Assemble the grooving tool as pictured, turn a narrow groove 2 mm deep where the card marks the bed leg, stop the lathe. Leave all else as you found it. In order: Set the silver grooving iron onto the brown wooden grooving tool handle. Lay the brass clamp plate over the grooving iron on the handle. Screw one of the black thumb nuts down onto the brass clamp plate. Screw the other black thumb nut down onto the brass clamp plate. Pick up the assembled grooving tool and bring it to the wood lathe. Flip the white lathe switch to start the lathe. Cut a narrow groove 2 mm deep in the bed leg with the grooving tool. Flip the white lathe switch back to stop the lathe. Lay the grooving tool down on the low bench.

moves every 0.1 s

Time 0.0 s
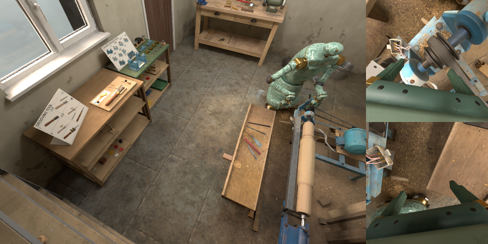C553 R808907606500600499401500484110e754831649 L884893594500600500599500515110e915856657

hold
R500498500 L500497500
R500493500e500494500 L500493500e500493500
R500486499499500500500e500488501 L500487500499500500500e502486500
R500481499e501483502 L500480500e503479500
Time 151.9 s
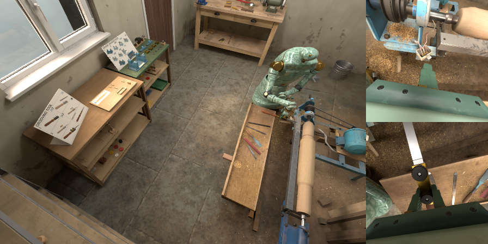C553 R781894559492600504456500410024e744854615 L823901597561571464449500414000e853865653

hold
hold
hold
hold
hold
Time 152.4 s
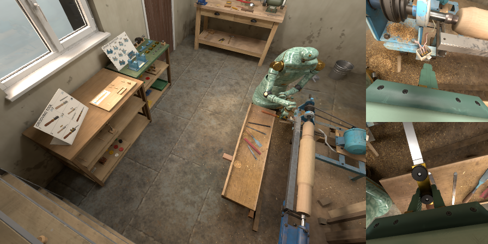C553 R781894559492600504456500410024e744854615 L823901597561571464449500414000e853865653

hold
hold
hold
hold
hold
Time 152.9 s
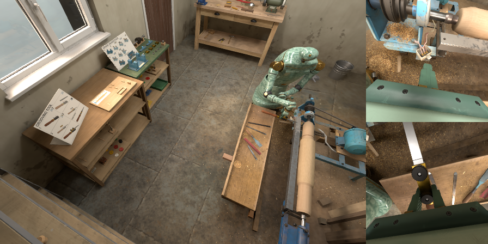C553 R781894559492600504456500410024e744854615 L823901597561571464449500414000e853865653

hold
hold
hold
hold
hold
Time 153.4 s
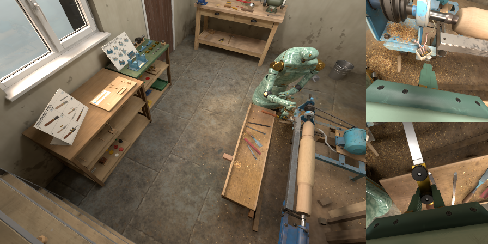C553 R781894559492600504456500410024e744854615 L823901597561571464449500414000e853865653

hold
hold
hold
hold
hold
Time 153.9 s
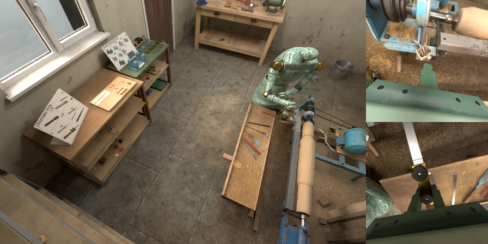C553 R781894559492600504456500410024e744854615 L823901597561571464449500414000e853865653

hold
hold
hold
hold
hold
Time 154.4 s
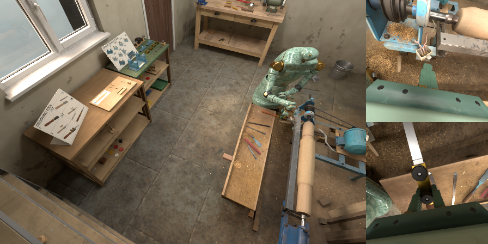C553 R781894559492600504456500410024e744854615 L823901597561571464449500414000e853865653

hold
hold
hold
hold
hold
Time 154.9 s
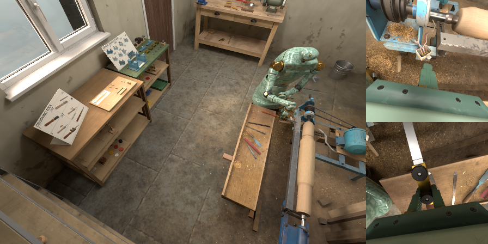C553 R781894559492600504456500410024e744854615 L823901597561571464449500414000e853865653

hold
hold
hold
hold
hold
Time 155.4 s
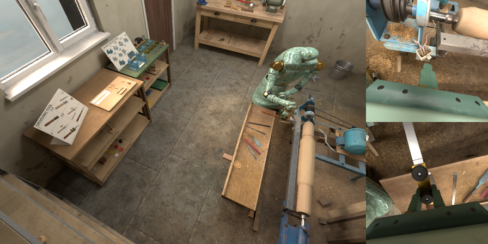C553 R781894559492600504456500410024e744854615 L823901597561571464449500414000e853865653

hold
hold
hold
hold
hold
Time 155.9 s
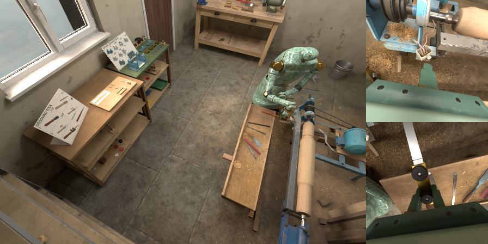C553 R781894559492600504456500410024e744854615 L823901597561571464449500414000e853865653

hold
hold
hold
hold
hold
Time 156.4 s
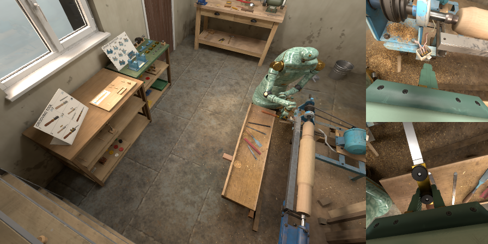C553 R781894559492600504456500410024e744854615 L823901597561571464449500414000e853865653

hold
hold
hold
hold
hold
